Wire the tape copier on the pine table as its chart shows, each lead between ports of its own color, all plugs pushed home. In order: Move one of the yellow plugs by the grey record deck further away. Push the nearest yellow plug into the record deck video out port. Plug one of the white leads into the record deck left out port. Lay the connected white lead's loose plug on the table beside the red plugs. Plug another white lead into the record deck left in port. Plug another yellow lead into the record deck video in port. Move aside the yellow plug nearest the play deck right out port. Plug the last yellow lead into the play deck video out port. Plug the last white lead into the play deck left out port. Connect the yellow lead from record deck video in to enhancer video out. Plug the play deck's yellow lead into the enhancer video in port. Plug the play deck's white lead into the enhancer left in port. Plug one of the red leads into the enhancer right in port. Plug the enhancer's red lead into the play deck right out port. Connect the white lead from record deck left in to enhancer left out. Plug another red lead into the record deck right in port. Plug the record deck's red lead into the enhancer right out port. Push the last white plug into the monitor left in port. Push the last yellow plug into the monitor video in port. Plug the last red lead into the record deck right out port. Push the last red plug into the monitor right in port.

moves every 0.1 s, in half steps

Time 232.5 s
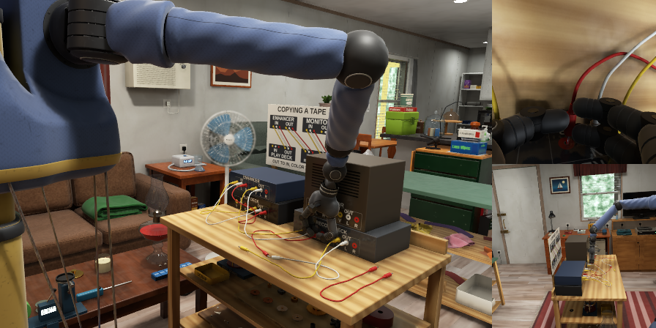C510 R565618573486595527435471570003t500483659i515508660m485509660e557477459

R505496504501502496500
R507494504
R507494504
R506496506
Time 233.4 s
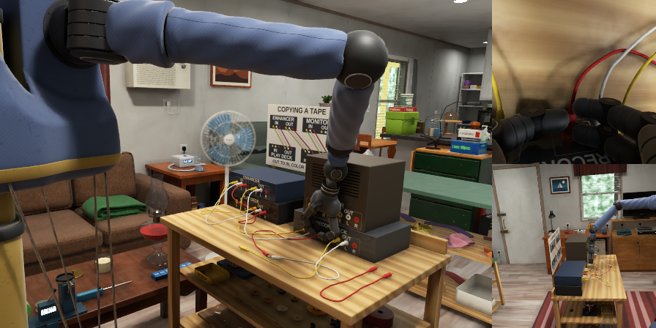C510 R566618574488595527435471571003t500483660i515508660m485509661e557477460

R493502496503502497500t500498500i500502500m500502500
R490510493t500497500i500503500m500503500
R488514492503502497500t500496500i500505500m500505500
R490514493503504497500t500496500i500508500m500508500
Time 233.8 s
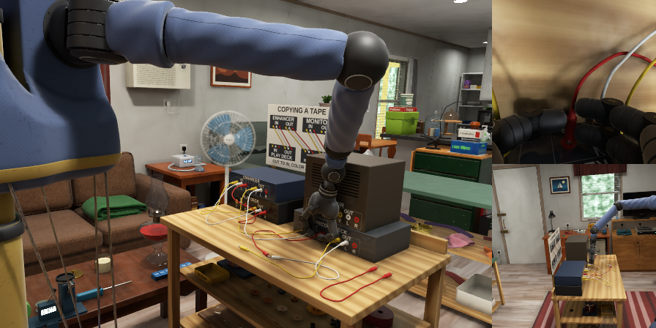C510 R565620573490595529435471571009t500480660i515511660m485512661e557478457

R494508494t500499499i500506500m500507499
Rt500500499m500507499
Rt500501500
Rt500506500i500496500m500498501
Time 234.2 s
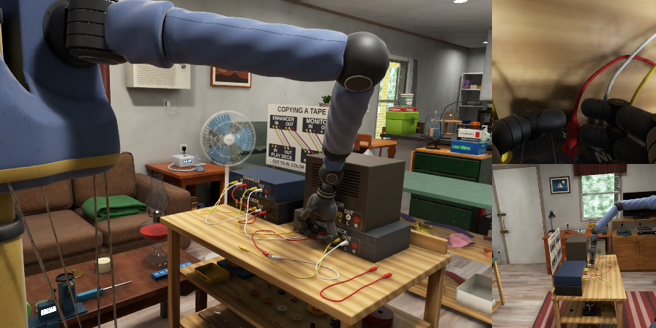C510 R565620573491595530436472572015t500480658i515516660m485518659e557478456

Rt500506500i500495500
Rt500505500i500495500m500497501
Rt500504500i500495500m500496501
Rt500498500i500495500m500501501
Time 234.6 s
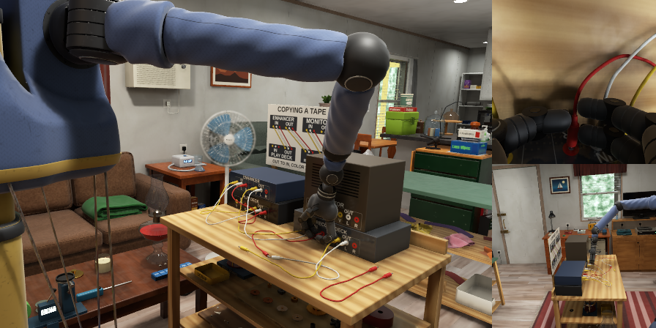C510 R565621572491595530436471571005t500486659i515512661m485515660e557479456

Ri500494499m500501500
R497502501i500494499
Ri500494499
Rt500501500i500499499m500500501
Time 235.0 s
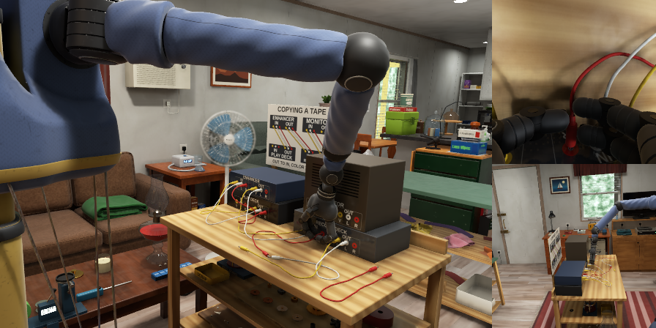C510 R565621573491595530436471572005t500483659i515507661m485514659e557479456

Rt500506497i500496497m500497499
Rt500511494i500492494m500493497
Rt500514492i500489493m500490495
Rt500512493
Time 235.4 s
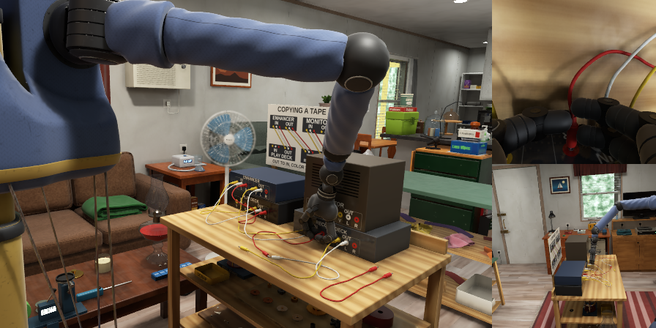C510 R565621572491595530436471572000t500487657i515506659m485513659e557479456

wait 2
Rt500511494
R499500502
R505498506
R509496511
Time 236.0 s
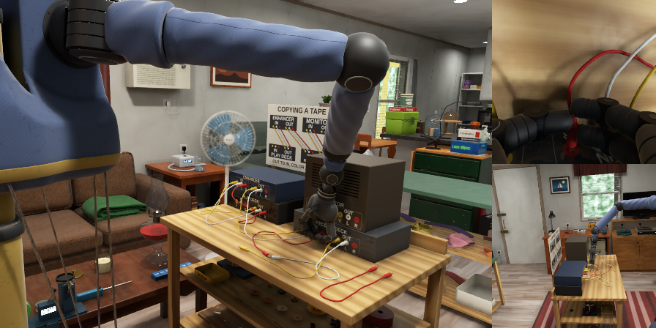C510 R565621573491595530436471572000t500487657i515505659m485513659e557479456

R514496515
R516496515
hold
R509498511t500511494i500490495
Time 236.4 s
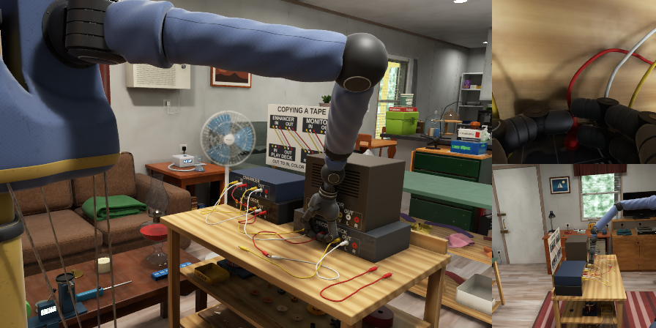C510 R566620574491595530437471572000t500487657i515505659m485513659e557479458

hold
hold
R501498504m500490496
R496498501
R494498498t500506496i500496497m500495497
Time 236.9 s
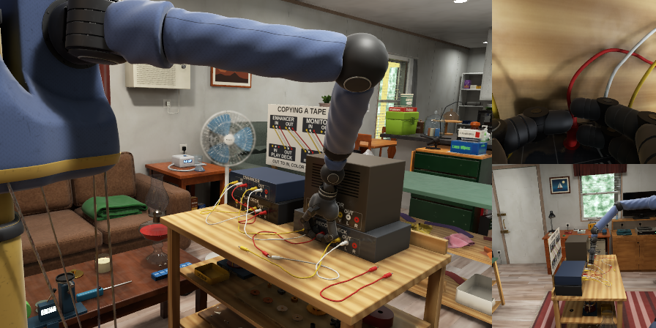C510 R566620573492595530437472572000t500487657i515505659m485513659e557479457

Rt500497500i500508500m500503500
Rt500491502i500515501m500508501
Rt500490502i500515500m500508501
Rt500491502
